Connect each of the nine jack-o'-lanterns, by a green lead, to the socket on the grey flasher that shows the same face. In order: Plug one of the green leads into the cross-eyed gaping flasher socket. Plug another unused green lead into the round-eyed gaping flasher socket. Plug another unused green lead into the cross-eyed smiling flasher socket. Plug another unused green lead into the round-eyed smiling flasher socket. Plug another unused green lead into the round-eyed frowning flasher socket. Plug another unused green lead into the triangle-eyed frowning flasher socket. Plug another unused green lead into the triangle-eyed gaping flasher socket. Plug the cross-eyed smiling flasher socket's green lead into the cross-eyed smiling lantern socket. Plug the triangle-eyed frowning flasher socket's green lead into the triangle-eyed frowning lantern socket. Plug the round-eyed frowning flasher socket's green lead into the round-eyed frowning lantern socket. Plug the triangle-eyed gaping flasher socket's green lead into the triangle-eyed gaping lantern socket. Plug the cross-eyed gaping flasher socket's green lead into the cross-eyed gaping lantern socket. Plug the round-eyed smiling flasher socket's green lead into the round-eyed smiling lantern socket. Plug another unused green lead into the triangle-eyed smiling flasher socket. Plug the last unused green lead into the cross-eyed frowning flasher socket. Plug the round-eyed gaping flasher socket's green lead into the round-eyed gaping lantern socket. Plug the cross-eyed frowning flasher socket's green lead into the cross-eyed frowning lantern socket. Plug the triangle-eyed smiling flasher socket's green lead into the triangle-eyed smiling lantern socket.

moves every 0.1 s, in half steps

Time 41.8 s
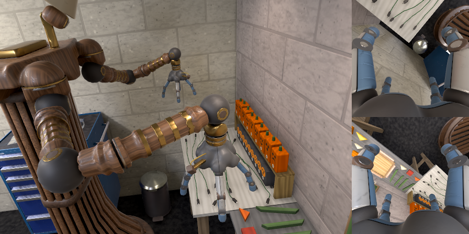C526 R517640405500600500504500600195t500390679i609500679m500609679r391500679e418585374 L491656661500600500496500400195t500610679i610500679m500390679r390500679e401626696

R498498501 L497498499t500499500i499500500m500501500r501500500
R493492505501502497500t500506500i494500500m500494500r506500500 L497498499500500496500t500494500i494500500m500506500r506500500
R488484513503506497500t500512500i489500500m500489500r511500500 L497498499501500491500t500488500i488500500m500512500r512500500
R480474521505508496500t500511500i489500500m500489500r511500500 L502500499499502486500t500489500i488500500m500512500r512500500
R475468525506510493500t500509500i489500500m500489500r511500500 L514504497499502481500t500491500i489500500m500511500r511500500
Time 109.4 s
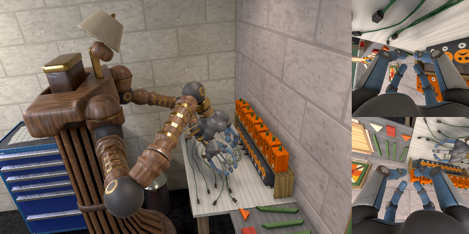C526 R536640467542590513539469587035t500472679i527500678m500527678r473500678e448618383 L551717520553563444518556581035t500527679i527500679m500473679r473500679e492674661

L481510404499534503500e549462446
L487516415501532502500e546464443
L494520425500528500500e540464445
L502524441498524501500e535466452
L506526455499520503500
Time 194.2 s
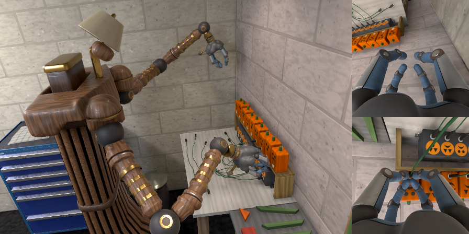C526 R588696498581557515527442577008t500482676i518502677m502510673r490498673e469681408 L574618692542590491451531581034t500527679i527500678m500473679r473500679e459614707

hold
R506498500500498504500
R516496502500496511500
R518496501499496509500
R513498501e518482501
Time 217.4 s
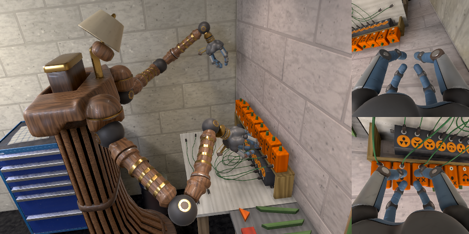C526 R577684524576562522523444580032t500474678i526501679m500525678r475499678e485675418 L574618692542590491451531581034t500527679i527500678m500473679r473500679e459614707

R425484565501468502500r498501501
R439496578499466503500
R452506590499466503500m500501500
R466512598501468502500e533494534
R474516597501468502500
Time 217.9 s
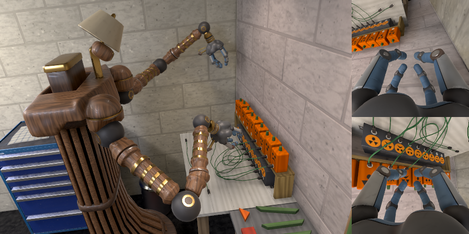C526 R562684548565563543499445583034t500473679i527501679m500527679r473500679e490673423 L574618692542590491451531581034t500527679i527500678m500473679r473500679e459614707

R480520596501466502500
R485524597501468502500
R489528597501468502500
R493532595501466502500e538492552
R497538594501466502500e536490552
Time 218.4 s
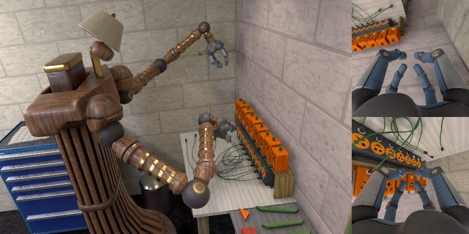C526 R558691576547565560474445580035t500473679i527501679m500527679r473500679e500672436 L574618692542590492451531581034t500527679i527500678m500473679r473500679e459614707

R498544593501468502500e536490557
R503550589500468500500
R506554586500468500500
R509558582501468502500
R513558581501468502500
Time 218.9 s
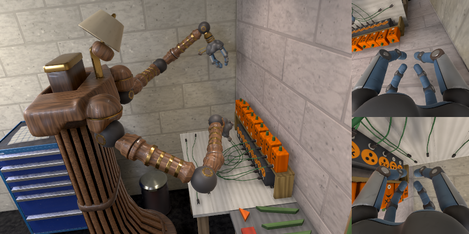C526 R558706602525566570452445569035t500473679i527501679m500527679r473500679e509669453 L574618692542590492451531581034t500527679i527500678m500473679r473500679e459614707

R521558580500468500500
R529558577500470500500
R536554568500472500500
R540548557499476498500
R539538543499480498500
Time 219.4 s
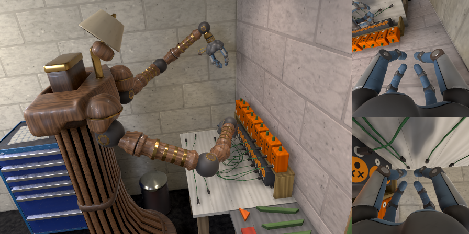C526 R566721623504567574435445553035t500473679i527501679m500527679r473500679e515670477 L574618692542590492451531581034t500527679i527500678m500473679r473500679e459614707

R534530532500484500500
R530522520500490500500
R522514513
R510504504499500498500
R502500499e503494512
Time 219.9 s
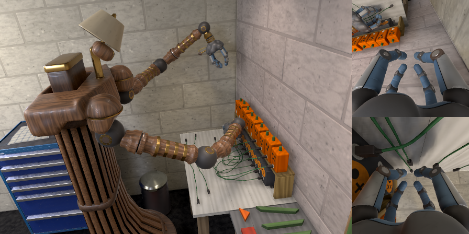C526 R573727629497567574431445547035t500473679i527501679m500527679r473500679e515671490 L574618692542590492451531581034t500527679i527500678m500473679r473500679e459614707

Re504492509
hold
hold
hold
R497506503
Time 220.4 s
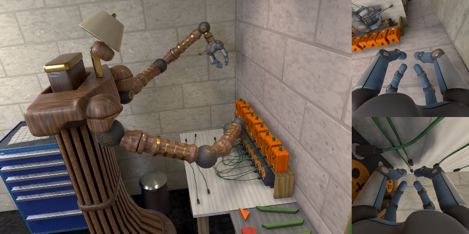C526 R573727629497568574431446547035t500473679i527501679m500527679r473500679e516670490 L574618692542590491451531581034t500527679i527500678m500473679r473500679e459614707

R497516508
R497522508
R498522505
R498518501
R497514497r501500500
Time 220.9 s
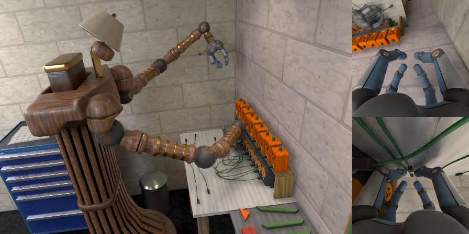C526 R573733631497568574431446547035t500473679i527501679m500527679r473500679e514673494 L574618692542590491451531581034t500527679i527500678m500473679r473500679e459614707

R490506496502494499500t500503499i495499498m500495498r505500498
R483500496502488499500t500501500i499499500m500498500r501500500
R481498497500486500500t500502499i496500498m500496498r504500498
R483500496500486500500t500503499i496500498m500496498r505500498
R486504497500490500500t500502499i497500499m500497499r503500499
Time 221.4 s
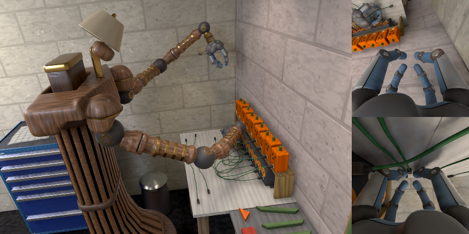C526 R569734630489567573426446539027t500476678i522500677m500522677r478500677e513674495 L574618692542590491451531581034t500527679i527500678m500473679r473500679e459614707

R491508495t500499501i502500501m500501501r498500501
R495506498t500497501i505500502m500505502r495500502
R497506497t500500502i501500502m500501502r499500502
R497506497t500505501i494500501m500494501r503500501
R497508497t500507501i491500500m500491500
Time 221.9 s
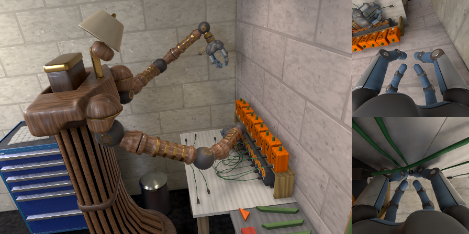C526 R569736630489567573425446539021t500481678i522501679m500522679r477500679e513675495 L574618692542590491451531581034t500527679i527500678m500473679r473500679e459614707

R496508500t500500501i495500500m500494500r506500500
R496508500t500495501i501499499m500496500r506500500
Rt500498501i497497499m500499500r501500500
Rt500506498i486497494m500489494r510500494
Rt500514493i475497486m500479486r520500486
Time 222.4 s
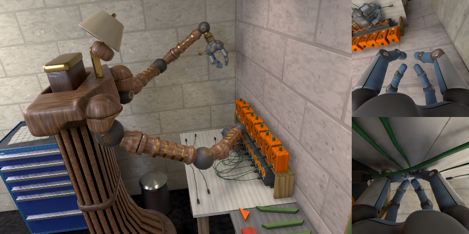C526 R569737630489567573425446539007t500485677i519504679m500512676r486500676e513676496 L574618692542590491451531581034t500527679i527500678m500473679r473500679e459614707

Rt500518489i468497479m500473481r526500481
Rt500515491i471495481m499481487r519501487
Ri472494482m498483488r516501489
hold
hold
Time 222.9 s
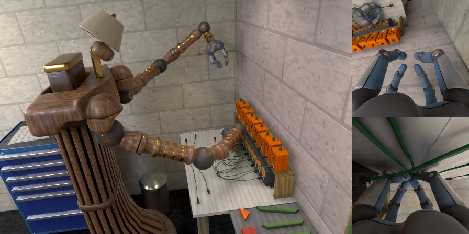C526 R568737630489567573425446538001t500487676i517506678m502508673r491499673e512676496 L574618692542590491451531581034t500527679i527500678m500473679r473500679e459614707

R497500499
hold
Rt500513492i474494483m498484489r515501490
hold
hold
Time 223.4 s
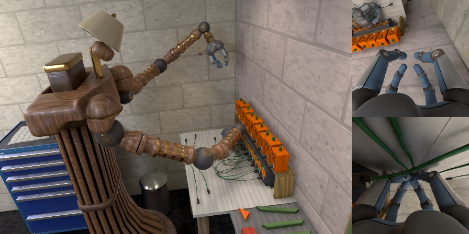C526 R568737630489567573425446538001t500487676i517506678m502508673r491499673e512676496 L574618692542590491451531581034t500527679i527500678m500473679r473500679e459614707

R495488498e506488504
R490474497
R485458495500508500500
R480448493500518500500
R478438487502526499500
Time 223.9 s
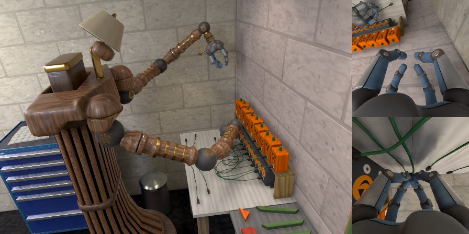C526 R566728629496567574429446546001t500487676i517506678m502508673r491499673e514673489 L574618692542590491451531581034t500527679i527500678m500473679r473500679e459614707

R473434481504530499500
R470434473504534499500e498494436
R470434467504536500500e490508444
R471438460504536500500e486512449
R473442453502536499500
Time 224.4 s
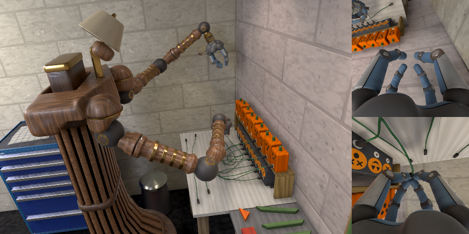C526 R559710620522565573447445565001t500487676i517506678m502508673r491499673e513671470 L574618692542590491451531581034t500527679i527500678m500473679r473500679e459614707

R473448448502536499500
R473452444504536499500
R478456440504536499500
R485460435502536499500
R490468433501536497500
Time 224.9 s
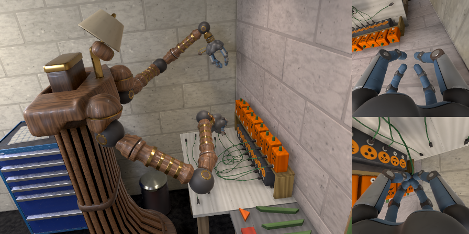C526 R554697603547562563471443577001t500487676i517506678m502508673r491499673e507679460 L574618692542590491451531581034t500527679i527500678m500473679r473500679e459614707

R496476431501538497500e483522483
R505488427499538498500
R514498428499536498500
R526504431499536498500
R538506439499538498500
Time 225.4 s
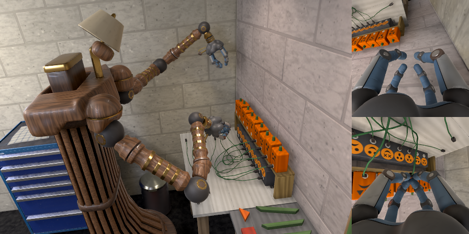C526 R559695584567560544498442582001t500487676i517506678m502508673r491499673e501686455 L574618692542590491451531581034t500527679i527500678m500473679r473500679e459614707

R553506451499538498500e502508521
R564506466499538498500e513498532
R564506481499534496500
R556504490499530496500
R551502497499526498500
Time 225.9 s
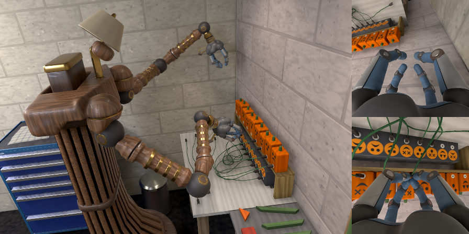C526 R576695577579558521522442578001t500487676i517506678m502508673r491499673e503687463 L574618692542590491451531581034t500527679i527500678m500473679r473500679e459614707

R545502499497520499500
R537500500497510499500
R526500500500504500500e512486513
R513500499
hold
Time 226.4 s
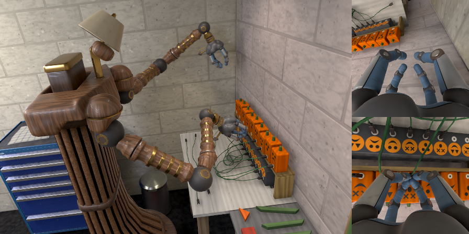C526 R584696577580558514528442577001t500487676i517506678m502508673r491499673e506684469 L574618692542590491451531581034t500527679i527500678m500473679r473500679e459614707

hold
hold
hold
R505496496499494503500
R510494494499490507500
R512494493
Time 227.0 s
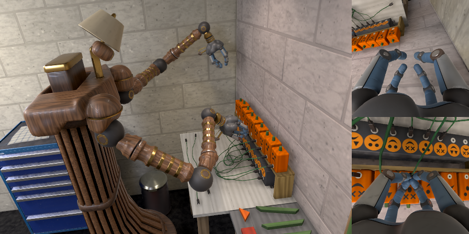C526 R586695577578560517526444578001t500487676i517506678m502508673r491499673e507683467 L574618692542590491451531581034t500527679i527500678m500473679r473500679e459614707

R509496496
R508498499502498499500
R506498500
R507498497500500500500
R510500498
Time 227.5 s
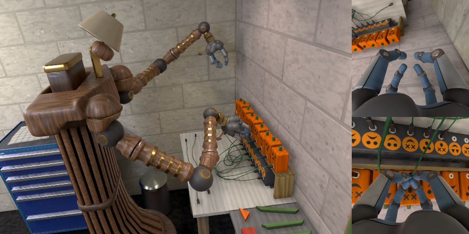C526 R588695577578560518526443578001t500487676i517506678m503507673r491499673e507682467 L574618692542590491451531581034t500527679i527500678m500473679r473500679e459614707

R509500496
hold
hold
hold
R509500496
R511500496
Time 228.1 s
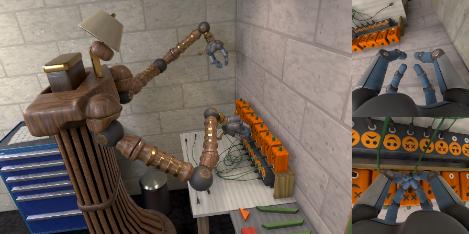C526 R588695577577561519526443578001t500487676i517506678m503507673r491499673e507682467 L574618692542590491451531581034t500527679i527500678m500473679r473500679e459614707

R511500496
hold
hold
R505500496
R501500497t500510495i480496488m498488493r511501493
R499500498t500503499i493498497m499496498r504500498
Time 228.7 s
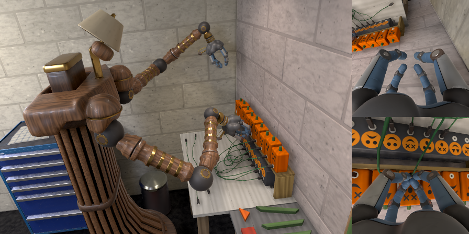C526 R588695577577561518526443578001t500487676i517506678m502507673r491499673e507682467 L574618692542590491451531581034t500527679i527500678m500473679r473500679e459614707

R499498498t500499500i501500500m500501500r499500500
R499498498500502500500i501500500
R497498499500504500500t500498499i501499499m500502499r499500499
R496500500500506500500t500498499i501499499m500502499r498500499
R494500500500508500500t500496500i503499499m500504500r497500500
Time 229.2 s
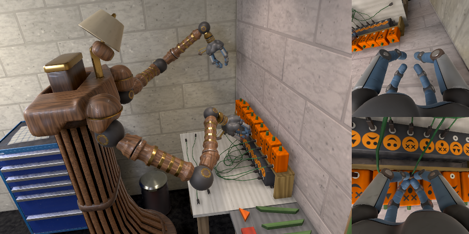C526 R588696577578561516528444578007t500484676i521507679m503510673r488498673e507682469 L574618692542590491451531581034t500527679i527500678m500473679r473500679e459614707

R494498500500508500500
R493498499500506500500i503499500m500504501
R493498499500506500500t500497501i502497501m499507503r494501503
R494498500500506500500t500496502i502496501m498509504r492501504
R494500500500508500500t500496502i501496500m498509504r492501504
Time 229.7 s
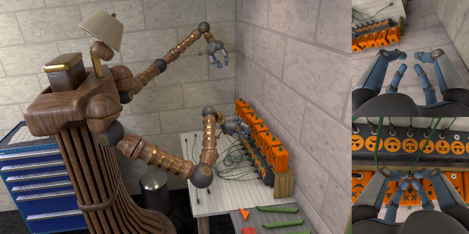C526 R587696577578561511533444576019t500479677i524504679m502518675r482499676e508682472 L574618692542590491451531581034t500527679i527500678m500473679r473500679e459614707

R494500500500508500500i501497500r494501503
R494500500498506501500t500498501m499504502
R496498500498506501500
R496498500500506500500
R493500499500506500500r499500500
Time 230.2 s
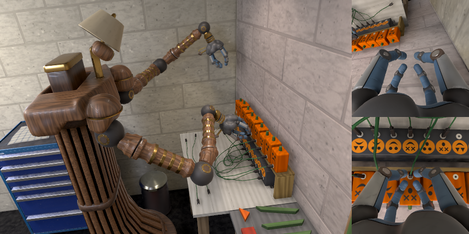C526 R586696578579562506538444574029t500476679i525501679m500524678r476500678e508682476 L574618692542590491451531581034t500527679i527500678m500473679r473500679e459614707

hold
R497498499
hold
hold
R499504498e503496501
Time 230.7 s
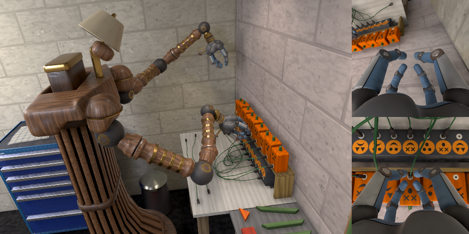C526 R586696578579562504539445573029t500475679i525501679m500524679r476500678e508682477 L574618692542590491451531581034t500527679i527500678m500473679r473500679e459614707

R498510501t500503500i498499500m500498500r502500500
Rt500508500i492499500m500492500r508500500
R497500499t500507500i493500500m500494500r506500500
Rt500506497i491500496m500491496r508500496
Rt500502500i498500500m500498500r502500500
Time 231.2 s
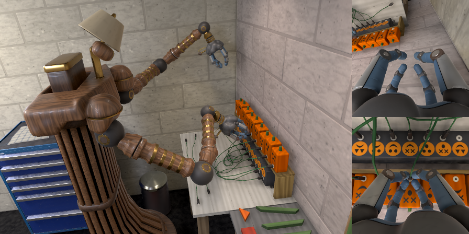C526 R586698578579562504539445573013t500484677i516500677m500516677r483500677e508682477 L574618692542590491451531581034t500527679i527500678m500473679r473500679e459614707

Rt500504501i497500501m500497501r503500501
Rt500502501r501500502
Rt500501500i496500500m500497500r504500500
Rt500509495i488500493m500488494r511500494
Rt500515491i479500487m500480487r520500488
Rt500516491i479500486m500480487
